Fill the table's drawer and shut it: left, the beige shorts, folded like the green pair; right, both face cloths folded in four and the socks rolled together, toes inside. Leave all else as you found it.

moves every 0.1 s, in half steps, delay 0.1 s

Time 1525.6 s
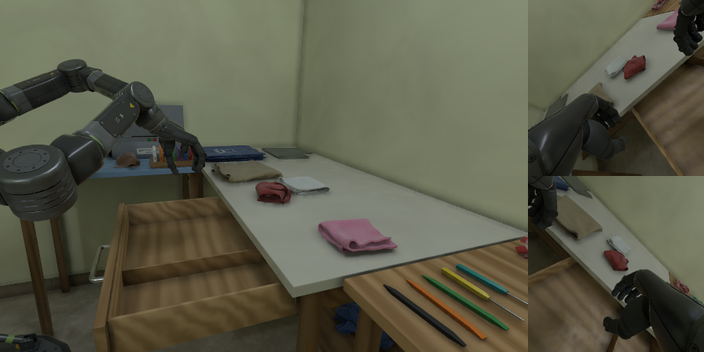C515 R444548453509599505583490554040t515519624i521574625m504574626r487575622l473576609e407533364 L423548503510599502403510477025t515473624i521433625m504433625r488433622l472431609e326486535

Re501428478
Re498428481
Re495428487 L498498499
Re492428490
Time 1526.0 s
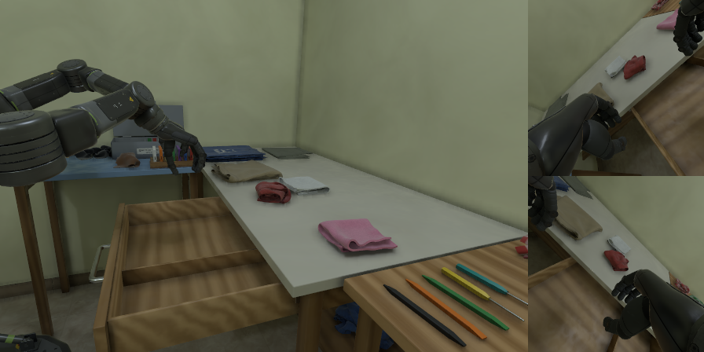C515 R444548453509599506583490554040t515519624i521574625m504574626r487575622l473576609e408518359 L423548503510599502403510477025t515473624i521433625m504433625r488433622l472431609e326486535

Re489428495
R498498499e488430503
Re492460503
hold
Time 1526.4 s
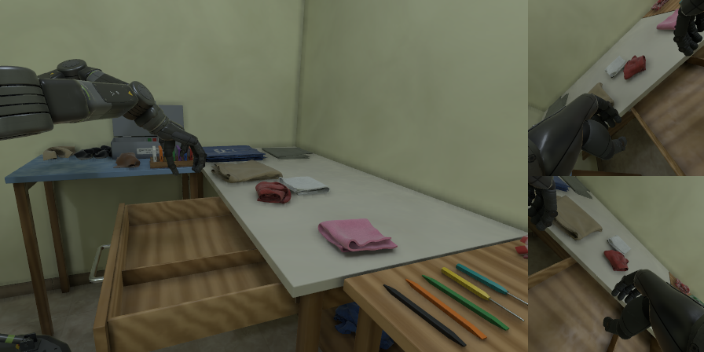C515 R444548453509599506583490554040t515519624i521574625m504574626r487575622l473576609e405503358 L423548503510599502403510477025t515473624i521433625m504433625r488433622l472431609e326486535

hold
hold
hold
B501500500
B507503501
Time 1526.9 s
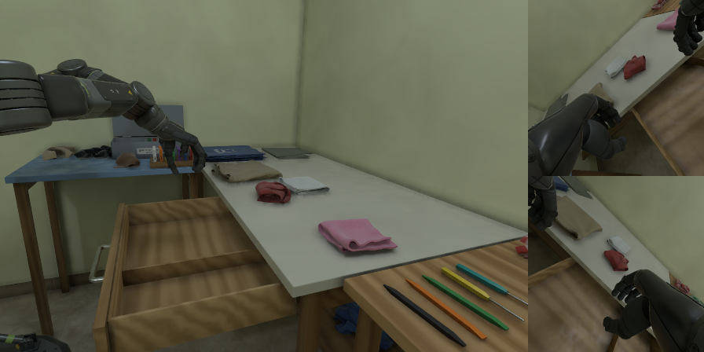C515 R444548453509599506583490554040t515519624i521574625m504574626r487575622l473576609e405501358 L423548503510599502403510477025t515473624i521433625m504433625r488433622l472431609e326486535

B515506504
B525510506
R502502505 B534513508
B542516509
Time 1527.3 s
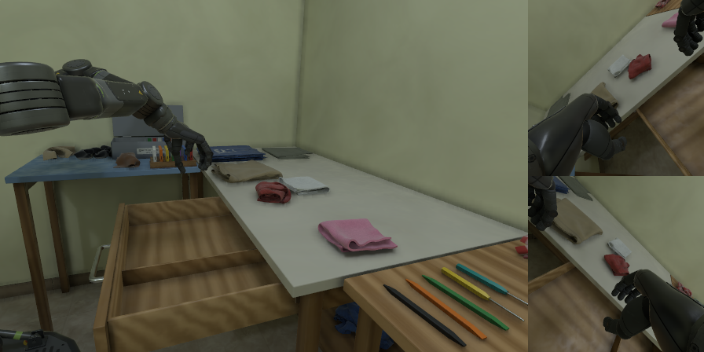C515 R449548459509599506583489555040t515519624i521574625m504574626r487575622l473576609e410501363 L427548510510599503404511476025t515473624i521433625m504433625r488433622l472431609e329486539

B548519511
B553521512
B557523513
B558523513
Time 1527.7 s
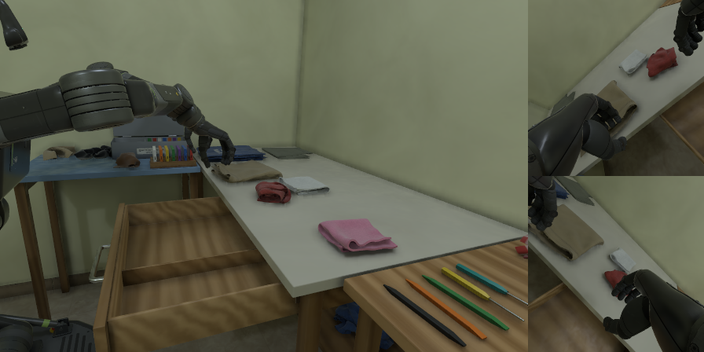C515 R464548480508599506581490558040t515519624i521574625m504574626r487575622l473576609e426501382 L440548530510599503404511473025t515473624i521433625m504433625r488433622l472431609e341486555

B560523513
B561524513
B558523513
B554522513
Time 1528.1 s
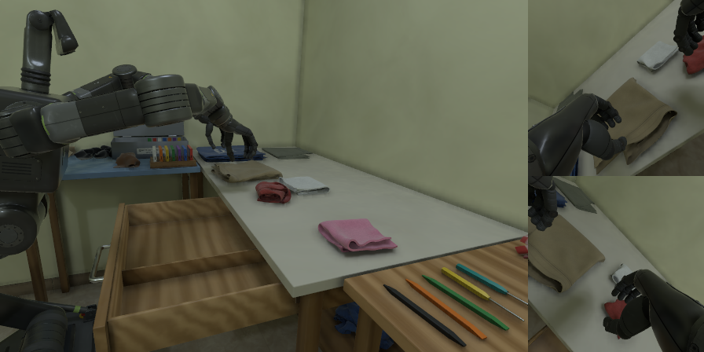C515 R480548506508599507578490561040t515519624i521574625m504574626r487575622l473576609e446501405 L455548555510599503405510469025t515473624i521433625m504433625r488433622l472431609e354486576

B549519511
B543517510
B535514508
B527511506
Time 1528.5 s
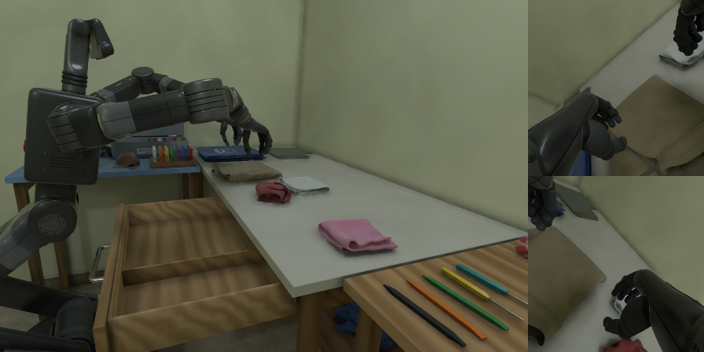C515 R492548527508599507576490564040t515519624i521574625m504574626r487575622l473576609e463501426 L465548575510599503406510466025t515473624i521433625m504433625r488433622l472431609e364485594

B519507504
B509503502
hold
hold
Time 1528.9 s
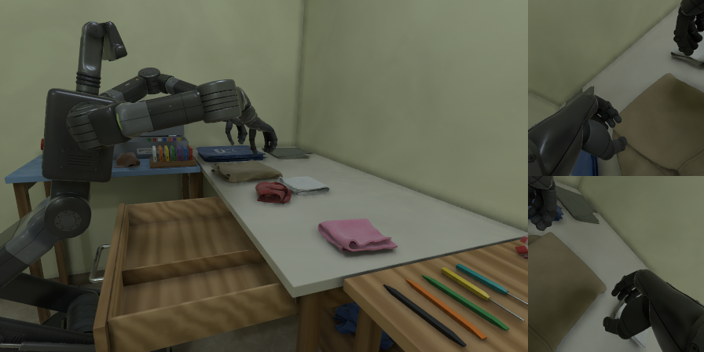C515 R496548535508599506576490564040t515519624i521574625m504574626r487575622l473576609e469501435 L469548582510599503407510465025t515473624i521433625m504433625r488433622l472431609e368485601

hold
hold
hold
hold
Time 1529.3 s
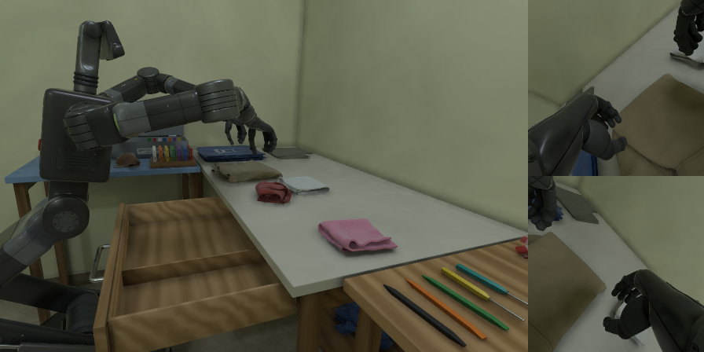C515 R496548534508599507576490564040t515519624i521574625m504574626r487575622l473576609e469501435 L468548581510599504407510465025t515473624i521433625m504433625r488433622l472431609e369486601

hold
hold
hold
hold
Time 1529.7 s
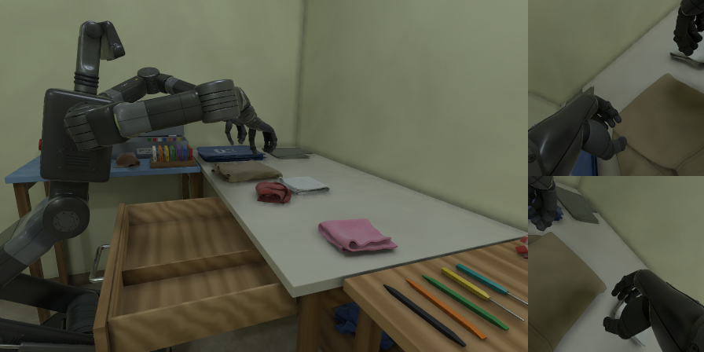C515 R496548534508599507576490564040t515519624i521574625m504574626r487575622l473576609e469501435 L468548581510599504407511465025t515473624i521433625m504433625r488433622l472431609e369486601

R511504518498502504500t500499500i500501500m500501500r500501500l500501500 L516504518498500504500t500505500i500496500m500495500r500495500l500495500
R525510538495504506500 L533510535497500507500t500508500i500492500m500492500r500491500l500491500
R531514547494504508500i500501500 L542514543498502510500
R528514544495504506500 L540516542499502508500t500504500m500496500
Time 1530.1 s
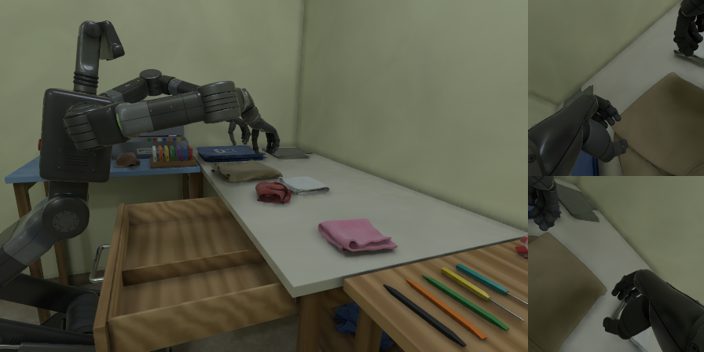C515 R499550539505600504577494563041t515519624i521575625m504575626r487575622l473577609e469502440 L473550586506600502406507465037t515479624i521427625m504427626r488427622l472424609e371488600

R526514538495504506500 L535514538497502507500
R524514535495504506500 L531514534497500507500
R525516533495504506500 L530516531499500508500e540524481
R525518531495504506500 L531518529499500508500
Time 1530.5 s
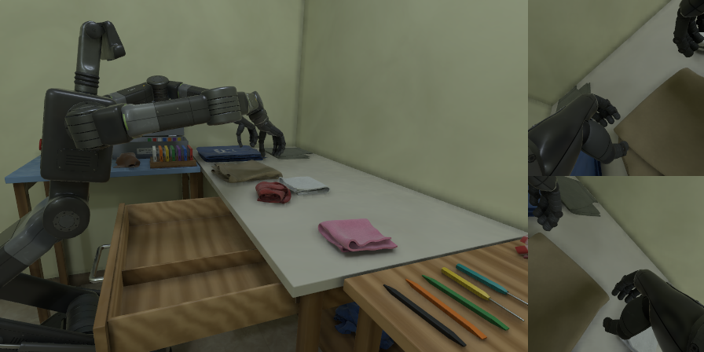C515 R505554547499600500579501561041t515518624i521575625m504575626r487575622l473577609e469504452 L480553594500600500406500466041t515481624i521425625m504425626r488424622l472422609e378494599

R523518528495504506500 L529518524499502508500
R522518525495504506500 L525520522497500507500
R520520524495502506500 L524522520497500507500
R521524523495502506500 L522524519498500510500
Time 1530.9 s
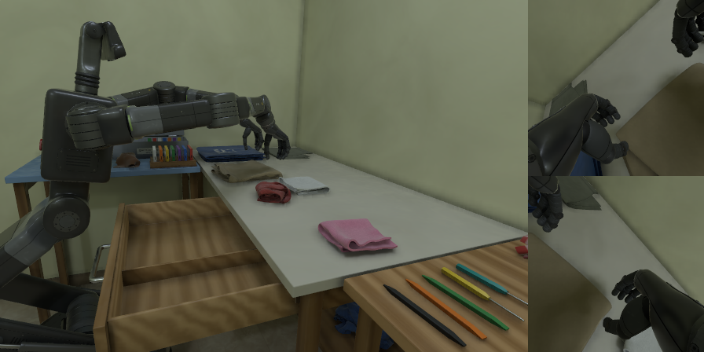C515 R510558553494600496580508559041t515518624i521575625m504575626r487575622l473577609e466508464 L486558600494600497406493467041t515481624i521425625m504425626r488424622l472422609e386499595

R521526523495502506500 L521526516498500510500
R520528520495502506500 L520526514499500508500
R513526515495502506500 L516526509499500508500
R507524508495502506500 L509526504499500508500
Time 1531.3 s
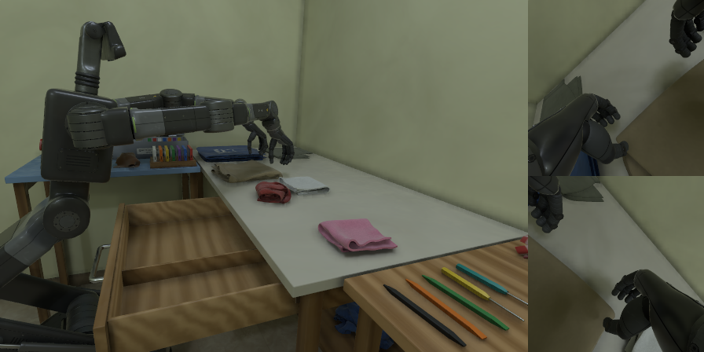C515 R514564558488599492580515558041t515518624i521575625m504575626r487575622l473577609e462513477 L491564603487599495407486467041t515481624i521425625m504425626r488424622l472422609e395507588

R502522501 L502522501
R498520499 L496520498
R497518497 L496518498
R497516497 L496518498500500500500
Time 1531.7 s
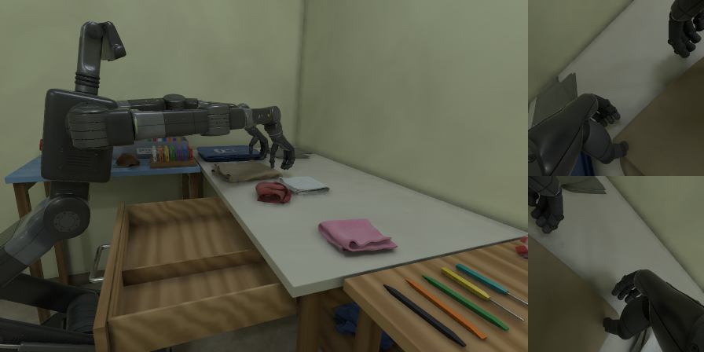C515 R515569559486598490580518557041t515518624i521575625m504575626r487575622l473577609e458517483 L492569604484598494407483467041t515481624i521425625m504425626r488424622l472422609e400512583

R497518497 L497516497
R497514497 L497512497
R497508497 L496506498
R497500497
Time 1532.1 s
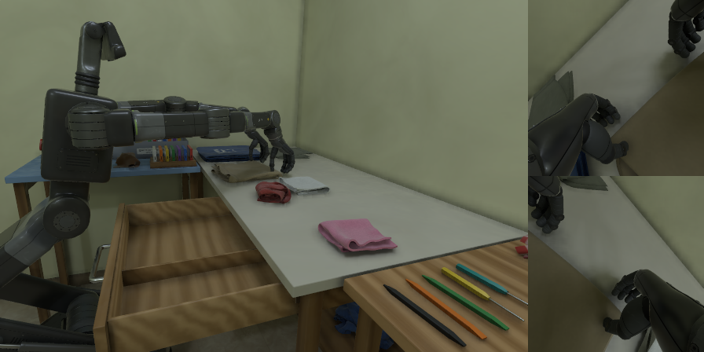C515 R515573559486598490580517557041t515518624i521575625m504575626r487575622l473577609e458519483 L492573604483598494407482467041t515481624i521425625m504425626r488424622l472422609e400515583

hold
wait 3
R495496496 L495498498
hold
L495496498
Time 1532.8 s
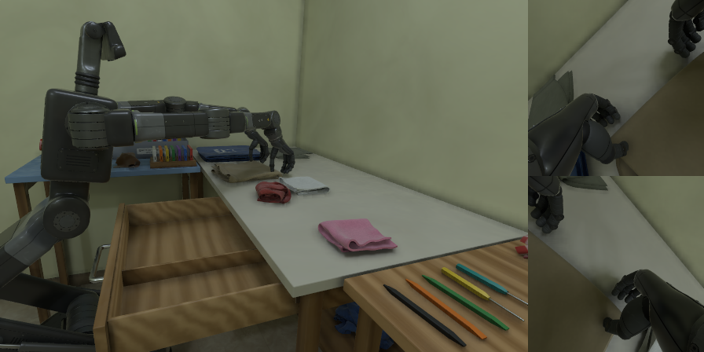C515 R515573559486598490580517557041t515518624i521575625m504575626r487575622l473577609e459519483 L492573604483598494407482467041t515481624i521425625m504425626r488424622l472422609e400515584

L495496496
hold
hold
R495500496 L496500498
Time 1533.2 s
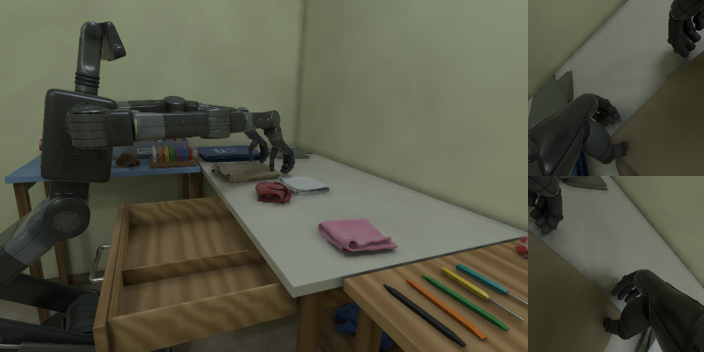C515 R515573558486598490581517557041t515518624i521575625m504575626r487575622l473577609e459519483 L491573604483598494407483468041t515481624i521425625m504425626r488424622l472422609e399515584

R495504496 L495506498
R495508496 L493510497
R495506498 L493510497
R495504496 L495510498
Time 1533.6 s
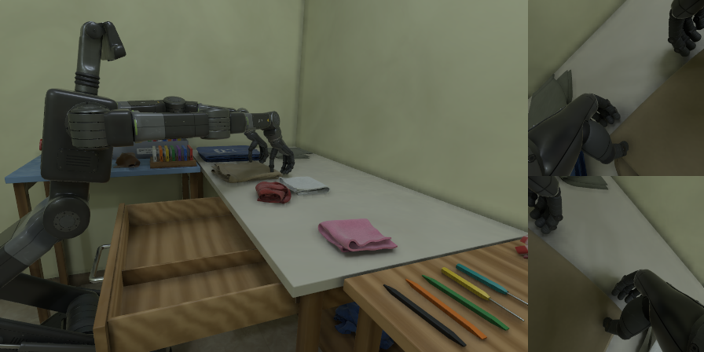C515 R515574558486598490581517557041t515518624i521575625m504575626r487575622l473577609e459519482 L491574603483598494407482467041t515481624i521425625m504425626r488424622l472422609e399515585

R495504496 L495512498
R495504496 L495510496
L495506496
L495504496
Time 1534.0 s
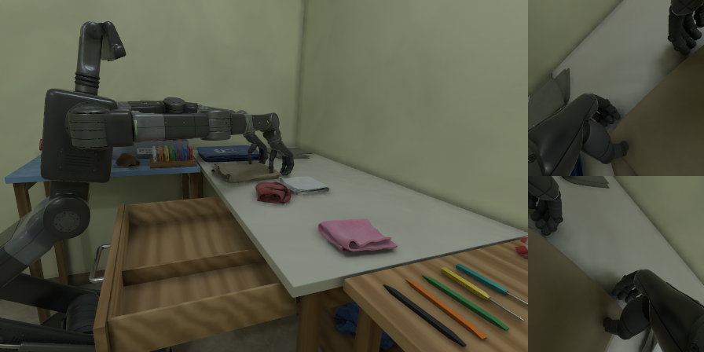C515 R514575558486598490580517557041t515518624i521575625m504575626r487575622l473577609e460520481 L490577603484599494407483467041t515481624i521425625m504425625r488424622l472422609e398516586

R499500497
hold
R496502498 Li499500501
Lt500501501
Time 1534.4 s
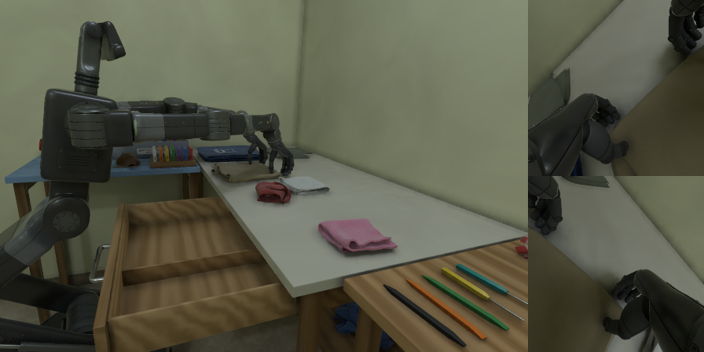C515 R514575558486598490581517557041t515518624i521575625m504575626r487575622l473577609e459520482 L490577603484599494407483467041t515481624i521425625m504425625r488424622l472422609e398516586

hold
R499500497t499500500 Lt501501500i500499500
L495504498
Li500498500
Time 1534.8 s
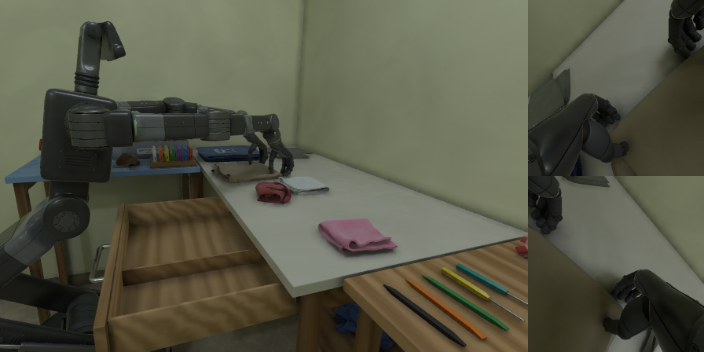C515 R514576558486598490581517557041t515518624i521575625m504575626r487575622l473577609e459520482 L491577603484599494407483467041t515481625i521426626m504425625r488424622l472422609e398516586

hold
hold
R497500497 L496504498500500500500
R497502497502500496500 L495504498502500496500
R497502497505500494500 L495504498502500495500i500498500
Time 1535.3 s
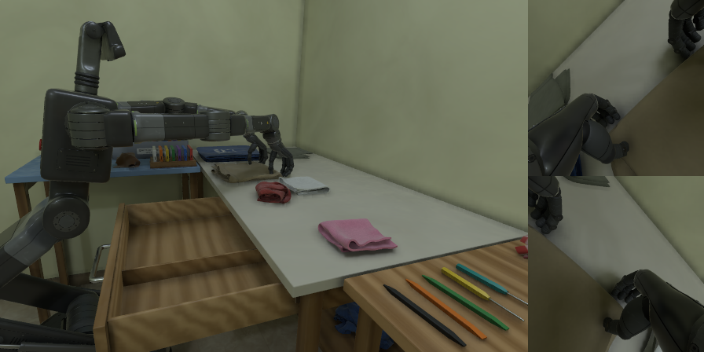C515 R514576558486599490581517557041t515519624i521575625m504575626r487575622l473577609e459521482 L491577603485599494407484468042t515482624i521426625m504425625r488424622l472422609e398516586

R497502497505500494500 L495504498502500495500i501498500
hold
R498502499501500498500 L496504498501500498500
hold
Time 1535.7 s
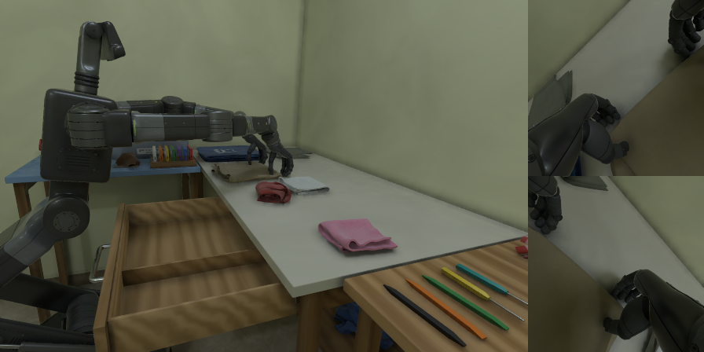C515 R514577558489599493581513557041t515519624i521575625m504575626r487575622l473577609e462521478 L490577603488599496406488467041t515481624i521425625m504425625r488424622l472422609e395515589

R497504497 Lt500501501
R497504497
hold
Lt499501500i499498501
hold
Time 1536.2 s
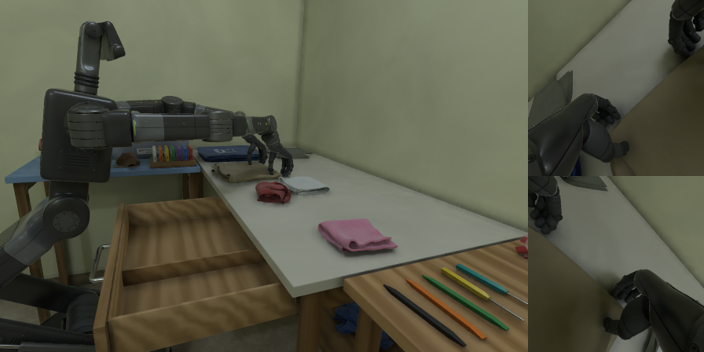C515 R514577558490599493581512557041t515518624i521575625m504575626r487575622l473577609e462521478 L490577603489599496406488467041t515481625i521425626m504425625r488424622l472422609e395515589

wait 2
Rt500503500i500498500m500497500r500497500l500498500 Lt500497500i500503500m500503500r500503500l500503500
Rt500505500i500495500m500495500r500495500l500496500 Lt500494500i500506500m500505500r500505500l500506500
Rm500495500r500495500l500496500 Li500507500m500505500r500505500
Rt500505500i500495500m500494500r500495500l500496500 L496504498t500494500i500507500m500505500r500505500l500505500
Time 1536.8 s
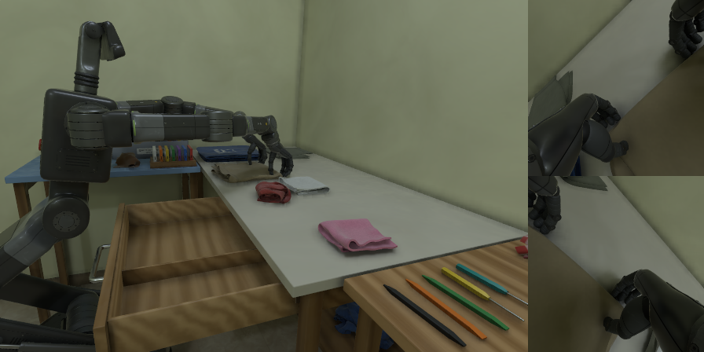C515 R514577558490599493581513557037t515520624i521571625m504571626r487572622l473574609e462521478 L490577603489599496406488467036t515480625i521429626m504429625r488428622l472426609e395515589

Rt500505500i500495500m500494500r500495500l500496500 Lt500494500i500507500m500505500r500505500l500505500
Rt500505500i500495500m500494500r500495500l500496500 Lt500493500i500507500m500505500r500505500l500505500
Rt500506500i500495500m500494500r500495500l500495500 Lt500497499i500508499m500505500r500505500l500505500
Rt500502500i500495500m500494500r500495500l500495500 Li500508499m500506500r500505500l501505500
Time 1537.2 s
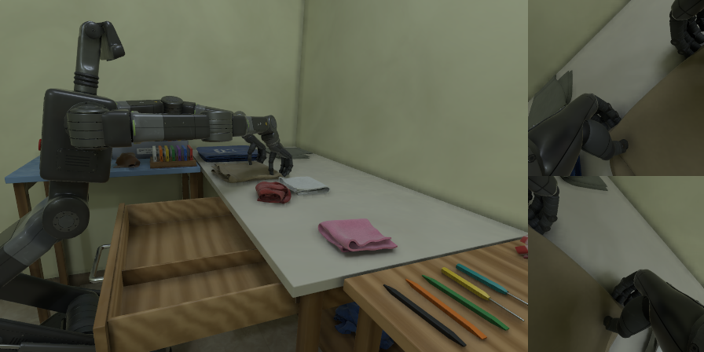C515 R514577558490599493581513557029t515521625i521566625m504564626r487566622l473569609e462521478 L490577603489599496406488467027t515478625i521437626m504435626r488434622l472433609e395515589

Ri500495500m500494500r500495500l500495500 Li500507500m500506500r500505500l501505500
R498504499499500502500i500495500m500494499r500495500l500495500 L496502498499500502500i500506500m500506500r500506500l500505500
R495504496498500504500i500494500m500494499r500495500l500494500 L495502498500500504500i500507500m500506500r500506500l500505500
R494504495497498503500i500494499m500494499r500495500l500494500 L495504498499500506500t500497500i500508499m500506500r500506500l500505500
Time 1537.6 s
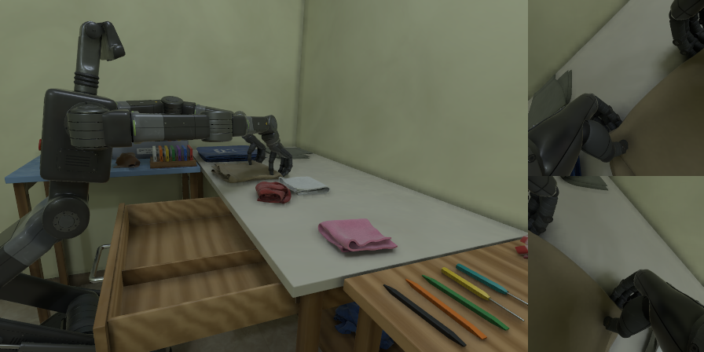C515 R514577558488599492581514557024t515520625i521561626m504558626r487559622l473563609e461521478 L490577603488599495406487467021t515478625i521443626m504442626r488441622l472439609e395515589

R494502495496498505500i500493499m500494499r500494500l500494500 L492504499499500506500i500509498m500506500r500506500l500505500
R494502495496500505500i500493499m500494499r500494500l500494500 L490504498498500505500i500508498m500506500r500506500l500505500
R494502495496500505500m500494499r500494500l500494500 L490502498498500505500i500504498m500507499r500506500l500505500
R492502494496500505500i500494499m500494499r500494500l500494500 L492502499499500506500t501488498i499506498m500503498r500506499l500506500
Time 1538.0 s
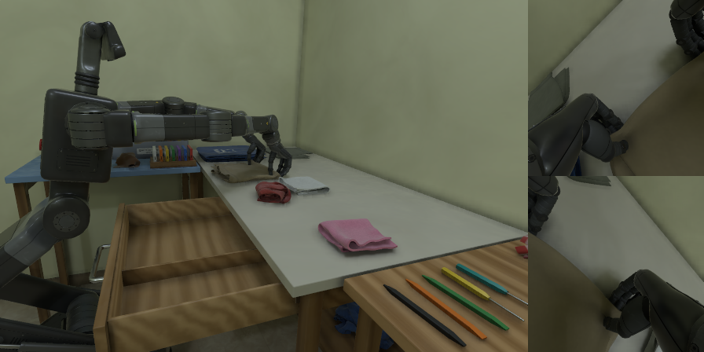C515 R513577557485598490580518557019t515519625i522555626m504553626r487552622l472555610e461521480 L489577603484598494407483467016t515479625i522449626m504449626r488449622l472445609e396515588

R492502494498500505500i499494499m500494499l500495500 L493504497499500506500t502475494i498513495m500505497l500505500
R494502493498500505500i499494499 L491504496499500506500t503465489i498519492m501507496
R494504493496500505500 L490502498498500505500t503466487i498520490m501509495
R494504493496500505500t500521496i499493497m501496498 L490504498497500507500m501510495
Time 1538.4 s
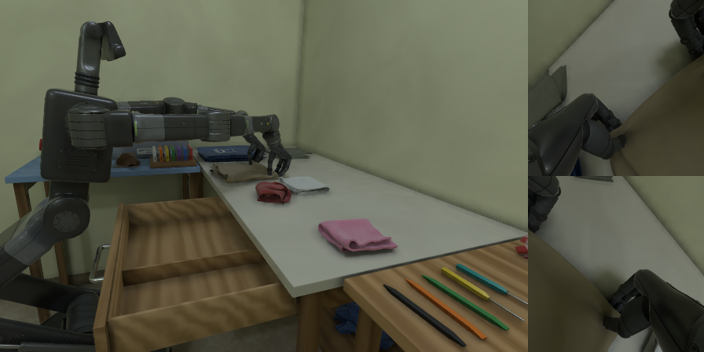C515 R512577557482598488579522557015t516520625i521551626m504548626r487548622l472549610e459521482 L488577602480598493408478468004t516470624i520451625m504450625r488453621l472451609e398516586

R493502492496500505500t502533491i499488494m501493496 L492504499499500508500t503469487
R494502493496500505500t503540486i498483492m501490495 L490504498499500506500i498521490m502511495
R494502493496500505500 L490504498499500506500
R494504495 Lt502469487
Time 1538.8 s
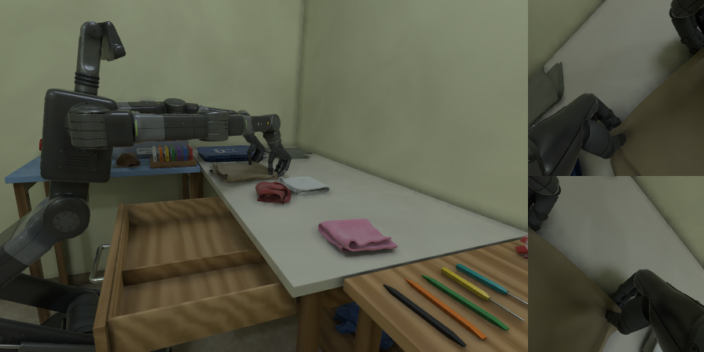C515 R511577556478596485579526556003t517531624i522550625m504548626r487548622l472549610e458521485 L487577602476597491409474468003t517468623i521449626m506450626r488453621l472451609e400517584

Rt502533486i497482491 Lt502469487
Ri496481491m500489494
hold
hold
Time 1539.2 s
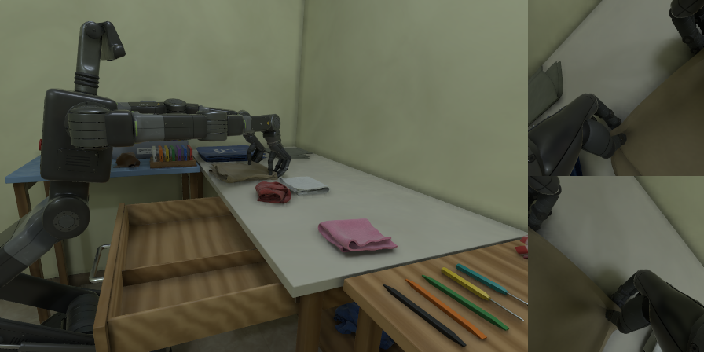C515 R511577556478596484578527556002t517532624i522550626m508548626r487548622l472549610e457521486 L487577602474596491409473468003t517468623i522450626m508451626r488453621l472451609e400517582

Rt502534485
Ri496480490
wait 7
R498502495
R498498495501500498500 L494498499501500498500
R498492495503500497500 L494492499502500496500
R498486495504500495500 L496486500501500494500
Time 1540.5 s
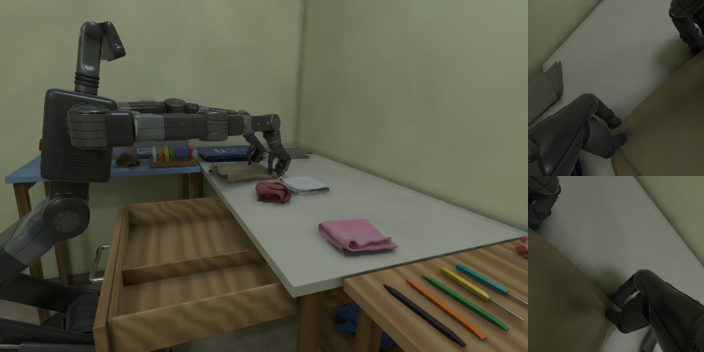C515 R511577556478596484579527556002t517531624i522549625m508548626r487548622l472549610e457521485 L487577602475596491409473468003t517468623i522449626m508450626r488453621l472451609e400517583

R496480494505500494500 L496482500503500493500
R496478494505500494500 L494478499503500493500
R496478494504500495500 L495476498502500495500
R498476495502500495500 L495474498501500494500
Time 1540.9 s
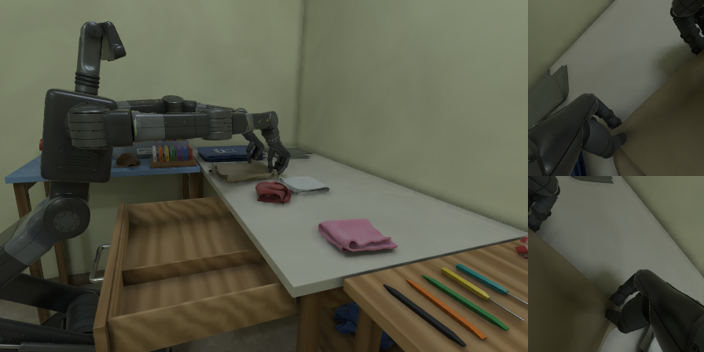C515 R511574556482598488579522557002t517532624i522549625m508548626r487548622l472549610e461519479 L486574602479598493408478468003t517468624i522449626m508451626r488453621l472451609e396514588

R497472497505500494500 L494474499501500492500
R495470496505500494500 L494470499504500491500
R494470493505500494500 L493468497504500491500
R493470492506500492500 L491468496501500492500
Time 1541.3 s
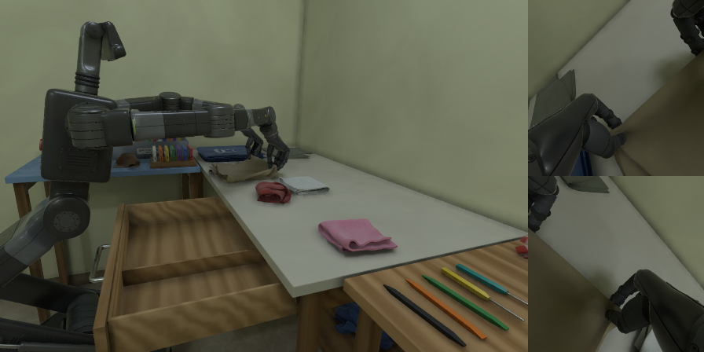C515 R510569556486599490580517557002t517531624i522549625m508548626r487548622l472549610e463517475 L486569602485599495407484467003t517468624i522449626m508450626r488453621l472451609e392510591

R493466492506500492500 L491466496501500492500
R493464492505500494500 L491464496503500493500e482478510
R492462494505500494500 L491462496503500493500e483476508
R493460492505500494500 L489460495501500492500e482476510
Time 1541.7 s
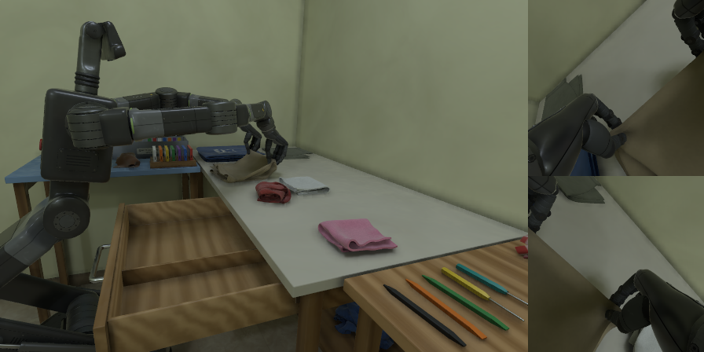C515 R509562555491599494581510558002t517532624i522549625m508548626r487548622l472549610e465513469 L485562601490599497406490467003t517468624i522449626m508450626r488453621l472451609e388506595

R491462491505500494500e504478482 L489464495501500492500
R494474495 L493474497502500495500
hold
hold
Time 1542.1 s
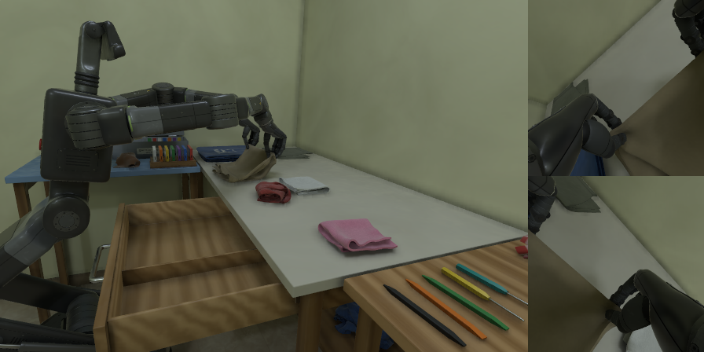C515 R508556555495600497581505558002t517532624i522549625m508548626r487548622l472549610e466509465 L484556600495600498406495467003t517468623i522449626m508450626r488453621l472451609e384501597

R499498497
hold
L496496498
R495490496501500498500 L493488497
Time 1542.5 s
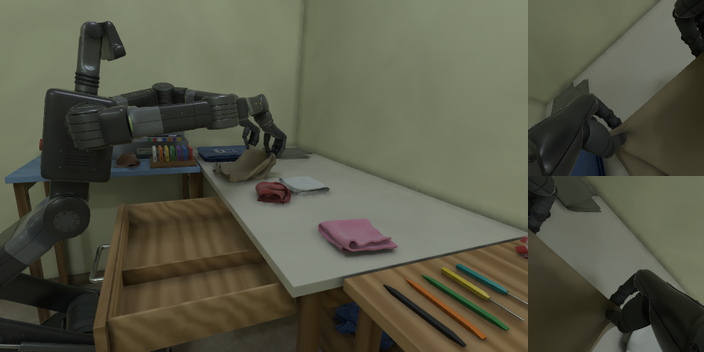C515 R508556555495600497581506558002t517532624i522549625m508548626r487548622l472549610e466509466 L484557600495600498406494467003t517468623i522449626m508450626r488453621l472451609e384501597

R488472492502500496500 L487472494502500496500
R483456490502500495500 L484456491502500495500
R481448489502500495500 L481448489502500495500
R481450489504500495500 L479448488501500494500
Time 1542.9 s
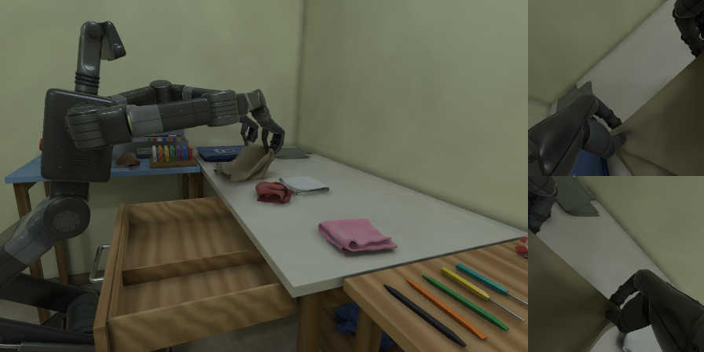C515 R506551554498600498581503558002t517532624i522549625m508548626r487548622l472549610e466506463 L482551599497600499406497467003t517468623i522449626m508450626r488453621l472451609e381498598

R481452489504500495500 L479452488501502494500
R479454488502502495500 L481452489502500495500
R478454490502500495500e497472488 L481452489502500495500e481474502
R479454488503500497500 L479454488502500495500e481476502
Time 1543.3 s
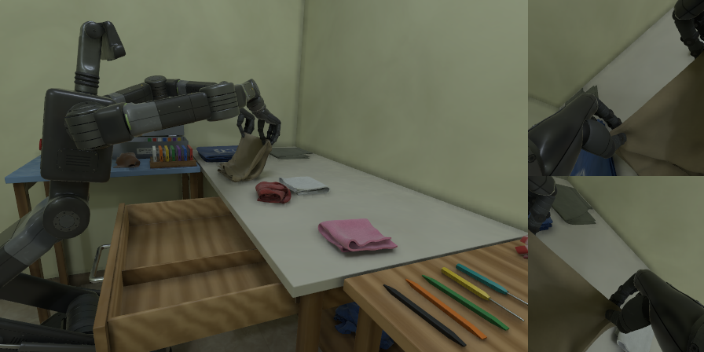C515 R502541552502600501582498557002t517532624i522549625m508548626r487548622l472549610e467502459 L478541597502600501406502467003t517468623i522449626m508450626r488453621l472451609e376493600

R479456488503500497500 L478454486502500495500e479476502
R477454487502500495500 L478454486
R477458487 L477458487500500496500
R477456487503500497500 L477458487
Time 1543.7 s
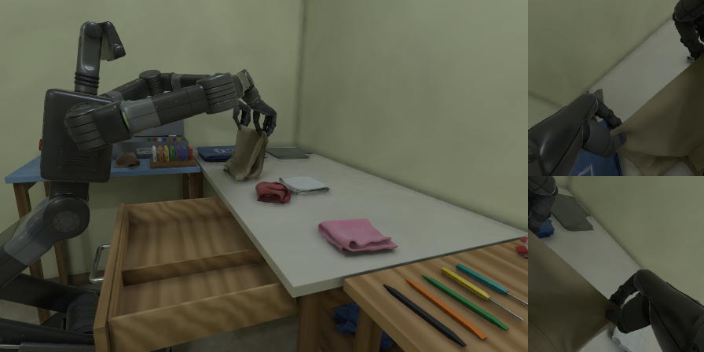C515 R498532550505600503582494558002t517532624i522549625m508548626r487548622l472549610e466496456 L474533595505600502406505467003t517468623i522449626m508450626r488453621l472451609e371488601

R475460487503500497500 L475458487502500496500
R474458486502500496500 L474458486502500496500
R474460486502500496500 L474458484
R474460486 L474460486502502496500
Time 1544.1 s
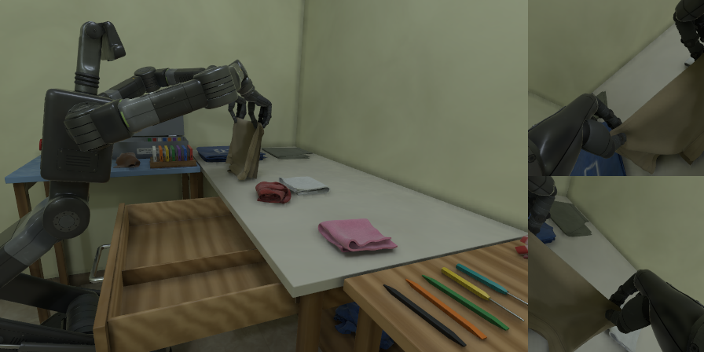C515 R493524547507600505581491557002t517532624i522549625m508548626r487548622l472549610e465492453 L469524593508600503406508467003t517468623i522449626m508450626r488453621l472451609e366484602

R475462487503500499500 L475462487502502496500e478480499
R477464487503500497500 L477464487502500496500e481482498
R479464488 L479464488e486486498
R483466488501500498500 L483466490499500497500e487492500
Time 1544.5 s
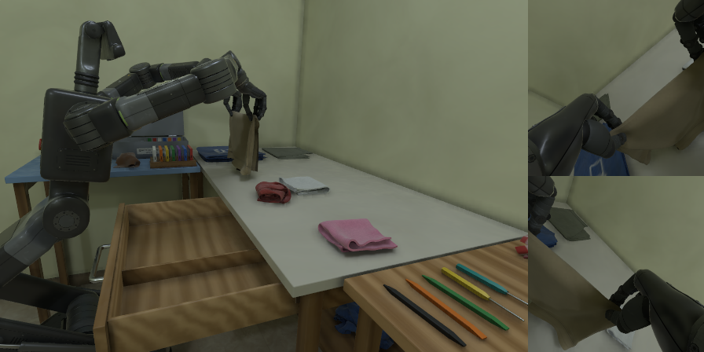C515 R489517545509599507581489557002t517532624i522549625m508548626r487548622l472549610e464489450 L465517590510599504406511467003t517467623i522449626m508450626r488453621l472451609e361481602

R486468492501500498500 L486468492499500497500
R486470492 L487470494501500498500
R488472492 L488470492
R490472493501500498500 L488472492501500498500
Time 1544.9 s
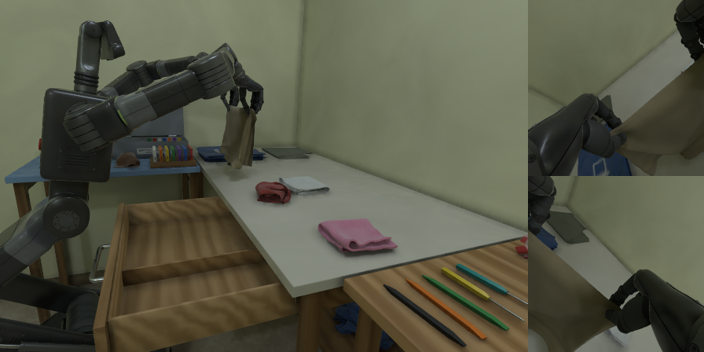C515 R486511544510599507581488557002t517532624i522549625m508548626r487548622l472549610e463486449 L462511589512599504406513467003t517467623i522449626m508450626r488453621l472451609e358479602

R490474493 L490474493
R490474493 L492474494
R492474494e493486501 L494474495501500498500
R495478496503500499500e494488499 L494480495
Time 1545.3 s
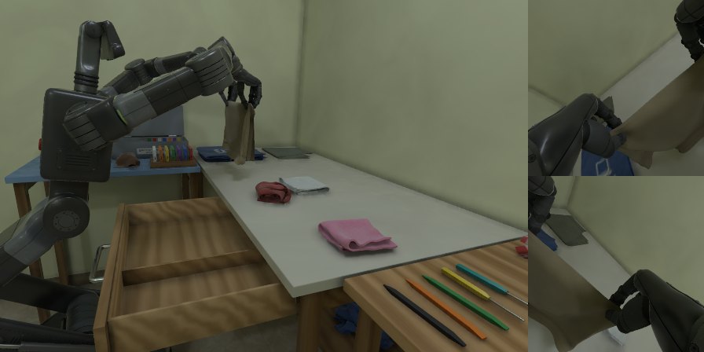C515 R484506543511599507581487557002t517532624i522549625m508548626r487548622l472549610e462484448 L460506588513599504406513467003t517467623i522449626m508450626r488453621l472451609e357477601

L495488498
hold
hold
L499496497
